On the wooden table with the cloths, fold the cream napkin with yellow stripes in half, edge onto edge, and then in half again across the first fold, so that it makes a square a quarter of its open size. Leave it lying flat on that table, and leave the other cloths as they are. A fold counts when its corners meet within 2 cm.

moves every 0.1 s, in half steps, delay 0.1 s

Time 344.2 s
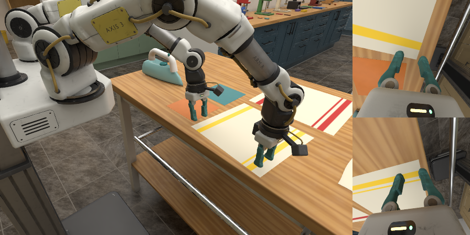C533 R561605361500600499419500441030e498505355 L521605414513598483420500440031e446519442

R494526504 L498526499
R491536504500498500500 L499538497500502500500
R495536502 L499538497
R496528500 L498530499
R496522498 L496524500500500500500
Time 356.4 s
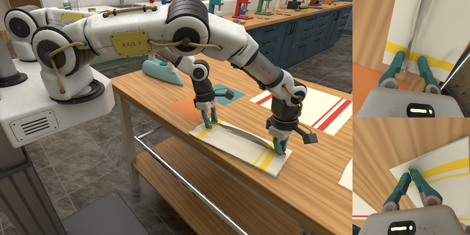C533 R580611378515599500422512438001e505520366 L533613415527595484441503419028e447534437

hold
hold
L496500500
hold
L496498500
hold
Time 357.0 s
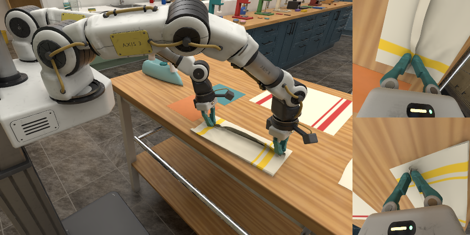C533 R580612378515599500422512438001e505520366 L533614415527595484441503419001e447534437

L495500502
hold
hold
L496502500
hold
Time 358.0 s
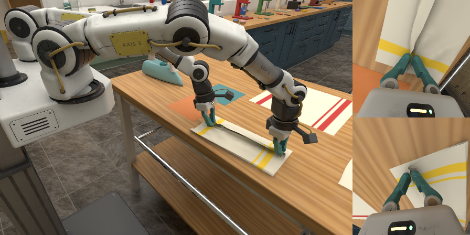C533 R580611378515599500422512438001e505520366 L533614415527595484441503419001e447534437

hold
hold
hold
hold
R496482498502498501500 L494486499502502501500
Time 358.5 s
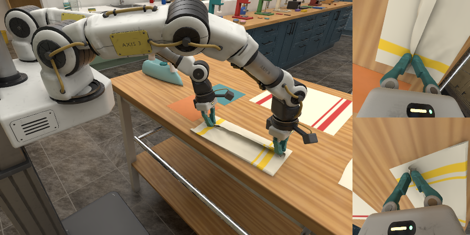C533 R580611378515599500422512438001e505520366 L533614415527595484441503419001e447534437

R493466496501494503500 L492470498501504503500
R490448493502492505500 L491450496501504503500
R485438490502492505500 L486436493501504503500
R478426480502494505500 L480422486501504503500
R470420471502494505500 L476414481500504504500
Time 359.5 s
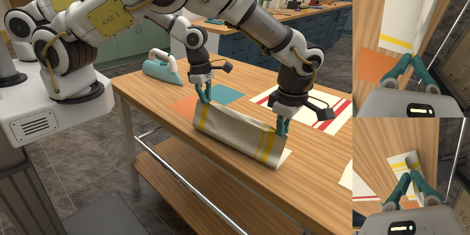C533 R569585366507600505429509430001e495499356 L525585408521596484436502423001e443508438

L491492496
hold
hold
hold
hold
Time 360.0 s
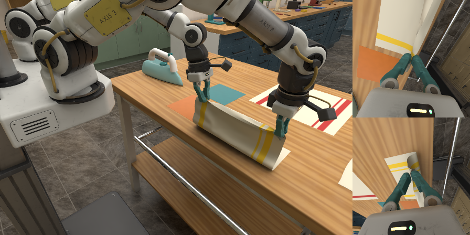C533 R568584364505600505430507429001e494497355 L523584407520597484435501424001e442506438

hold
R496498498500500500495
hold
hold
hold
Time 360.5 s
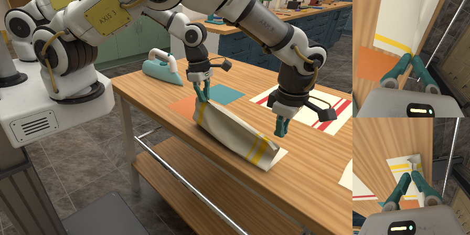C533 R568584363505600505430507429001e494497355 L523584407520597484435501424001e442506438

hold
hold
hold
R497496501
hold
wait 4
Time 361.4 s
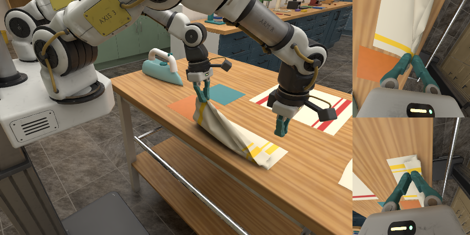C533 R568584364505600505430507429000e494497355 L523584407520597484435501424001e442506438

hold
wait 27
R505496513499500497500 L508496515500500496500
R516496526500500496500 L522496533500502491500
R526506537499502493500 L532506547500502487500
R531520545499502493500 L539518553500502487500
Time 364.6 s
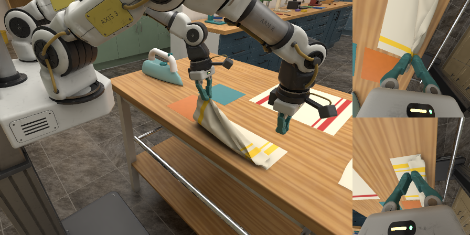C533 R570584367507600505430508429000e495498356 L527584411524596484434503425001e442507439

R535534546499502493500 L542532550502502487500
R533542541499500493500 L538542546502504487500
R531550536499500493500 L532552538502504487500
R529554532499502493500 L531556533500502487500
R526560529499502493500 L528560529500502487500
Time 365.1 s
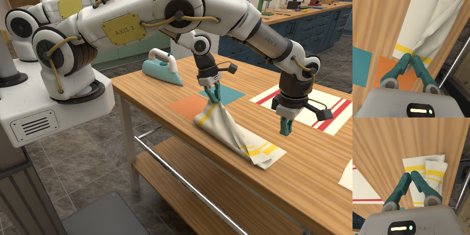C533 R580596378513599503430512430000e502511364 L538596423534593484433512427001e446522443

R523562525499502493500 L524560528501502485500
R517554520499502493500 L519554521503502486500
R511544514497502492500 L513544513503502486500
R507532508497500492500 L505532507500502487500
R503522504499500493500 L502522505500502487500
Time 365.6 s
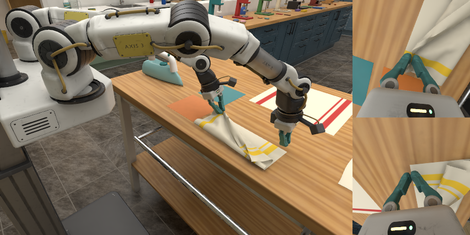C533 R585609383518598502429514431000e506523369 L543609428544588484433520428001e447534444

R499512502 L499510502
hold
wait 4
R496496500
hold
hold
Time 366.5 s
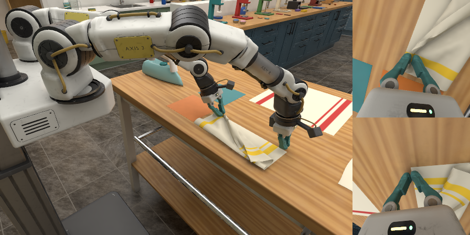C533 R586611383520598502430516431000e506524370 L544611428547587483434522429001e447534445

hold
hold
hold
hold
hold
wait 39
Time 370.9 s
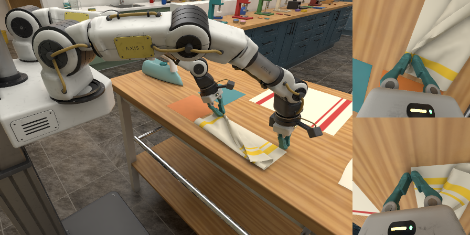C533 R586611383520598502430516431000e506524370 L544611428547587483434522429001e447534445

hold
R483478494501512503534
R469460487501522507500
R447450476502526510500
R429452467501526512500
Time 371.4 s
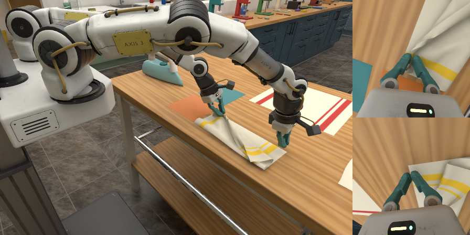C533 R583608382518598501424515436000e505518369 L544611428547587483434522429001e447534445

R417466461503528513500
R411484458503528513500
R411498458502528514500e474456471
R418506462502526514500
R433510469502526514500
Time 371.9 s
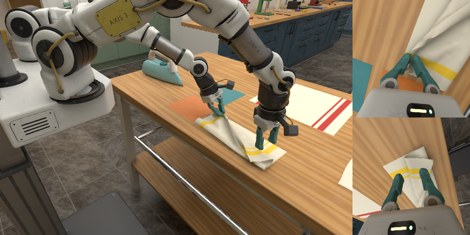C533 R564601372509600500410508456034e498501363 L544611428547587483434522429001e447535445

R451508478501524512500
R470504488501516507500
R487500496
hold
hold
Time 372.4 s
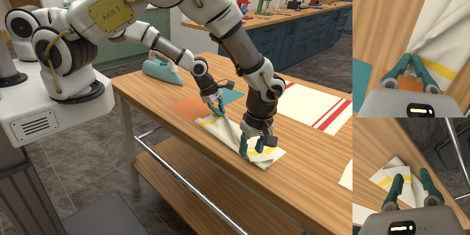C533 R553603367501600500404501472034e495497360 L544611428547587483434522429001e447535445

hold
hold
hold
hold
hold
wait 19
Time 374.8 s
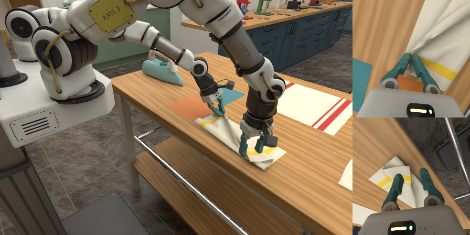C533 R553603367501600500404501471034e495497360 L544611428547587483434522429001e447535445

hold
hold
hold
hold
hold
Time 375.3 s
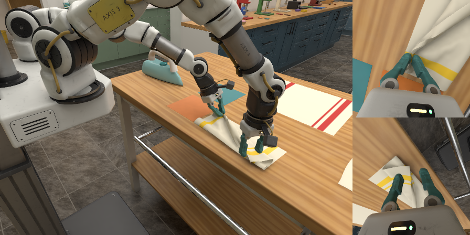C533 R553603367501600500404501471034e495497360 L544611428547587483434522429001e447535445

hold
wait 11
R500504518499508506494
R504510533496514512500
R505522536496516516500
R503528526496516516500
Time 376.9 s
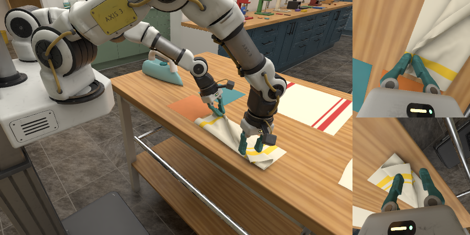C533 R554605371497600499403497476034e497500362 L544611428547587484434522429001e447535445

R498528513497516514500
R495522506498514513500
R495512502498510508500
hold
hold
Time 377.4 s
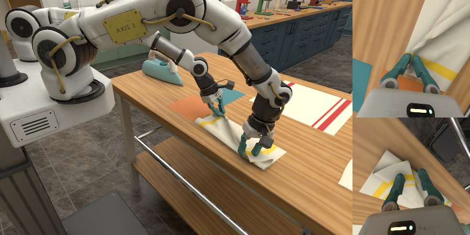C533 R554611374484599498402484489028e502509366 L544611428547587484434522429001e447534445

hold
hold
hold
hold
hold
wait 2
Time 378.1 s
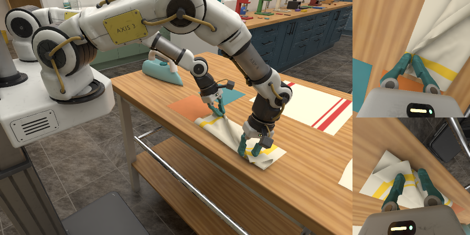C533 R554611374484599498402484489028e502509366 L544611428547587484434522429001e447534445

hold
hold
hold
hold
hold
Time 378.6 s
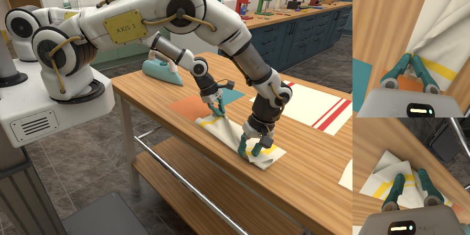C533 R554611374484599498402484489028e502509366 L544611428547587484434522429001e447534445

hold
hold
hold
hold
hold
hold
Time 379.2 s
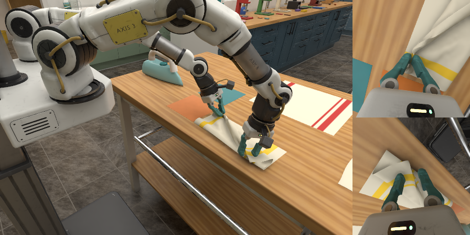C533 R554611374484599498402484489028e502509366 L544611428547587484434522429001e447534445

hold
hold
hold
hold
hold
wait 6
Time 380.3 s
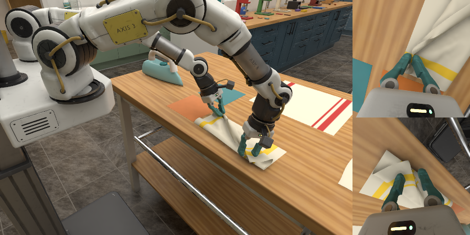C533 R554611374484599498402484489028e502509366 L544611428547587484434522429001e447534445

hold
hold
hold
hold
hold
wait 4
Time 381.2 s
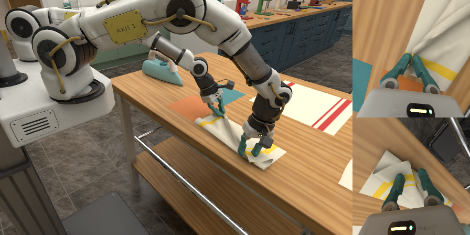C533 R554611374484599498402484489028e502509366 L544611428547587484434522429001e447534445

hold
hold
hold
hold
R496500500
R496502500
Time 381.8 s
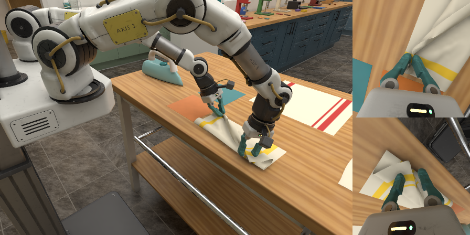C533 R554611374484599498402484489028e502509366 L544611428547587484434522429001e447534445

R498504499
R498502499
hold
R496500500
hold
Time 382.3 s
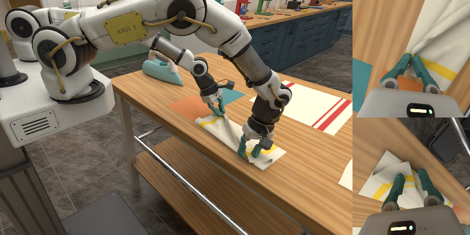C533 R554612374484599498402484489028e502510366 L544611428547587484434522429001e447534445

hold
hold
hold
hold
hold
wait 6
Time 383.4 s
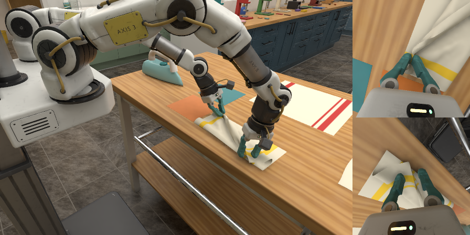C533 R554612374484599498402484489028e502510366 L544611428547587484434522429001e447534445

hold
hold
hold
hold
hold
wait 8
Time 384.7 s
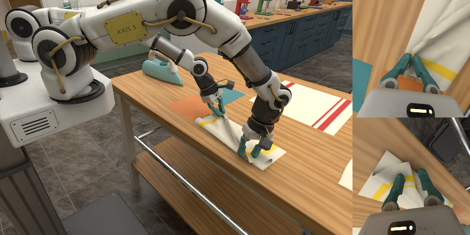C533 R554612374484599498402484489028e502510366 L544611428547587484434522429001e447534445

hold
hold
hold
hold
hold
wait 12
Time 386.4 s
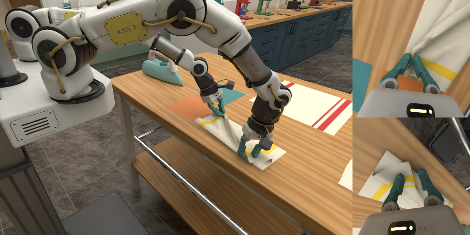C533 R554612374484599498402484489028e502510366 L544611428547587484434522429001e447534445

hold
hold
R497498501501498498500
R497502501503498495500
R497504501501500494500
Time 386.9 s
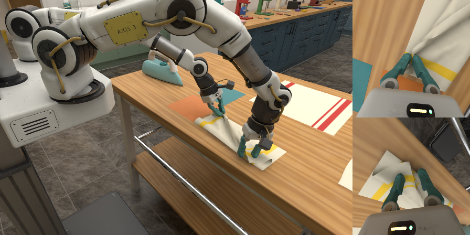C533 R554612374484599498402484489028e502510366 L544611428547587484434522429001e447534445

R497502501
R497502501
hold
hold
R497502501500500500472
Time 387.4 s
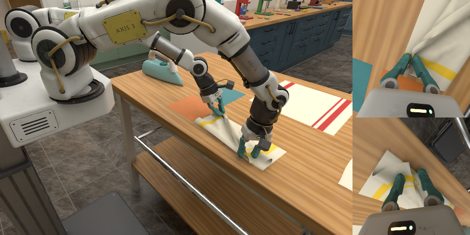C533 R554613374487599498401487489027e502509366 L544611428547587484434522429001e447535445

hold
R497500501
hold
hold
hold
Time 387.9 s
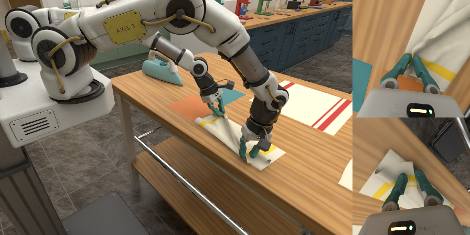C533 R554613374487599498401487488004e502510366 L544611428547587484434522429001e447535445

hold
R496498500
hold
R497500501
R497500501
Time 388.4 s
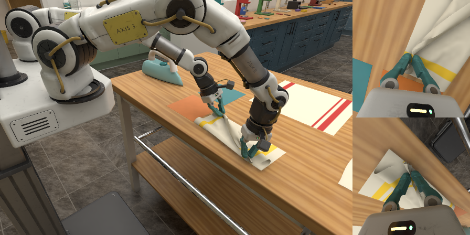C533 R554614374487599498402487488001e502510366 L544611428547587484434522429001e447534445

R497500501
R498500499
R498502499
hold
R496500500
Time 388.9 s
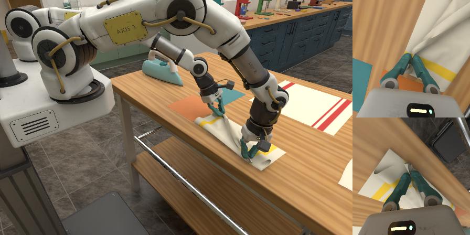C533 R554614374487599498401487488001e502510366 L544611428547587484434522429001e447535445

hold
hold
hold
hold
hold
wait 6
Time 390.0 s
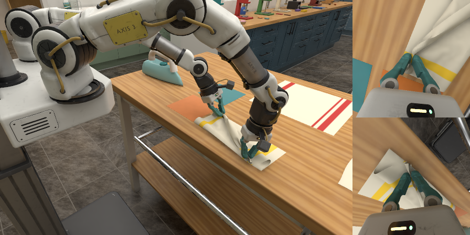C533 R554614374487599498401487488001e502510366 L544611428547587484434522429001e447535445

hold
hold
hold
hold
hold
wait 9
